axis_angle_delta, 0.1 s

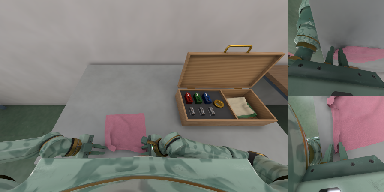R 182 0 27, 0 54 -84, 100 1 0, 18. L 183 215 28, 0 -62 -79, 100 0 0, 15. Base. Head 0 54. Camera 123 0 591, 58 0 -81, 0 -100 0

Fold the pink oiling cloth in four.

right position: 0.0 0.0 0.0; gripper: 2.0
left position: 0.0 0.0 0.0
head: -0.1 0.0
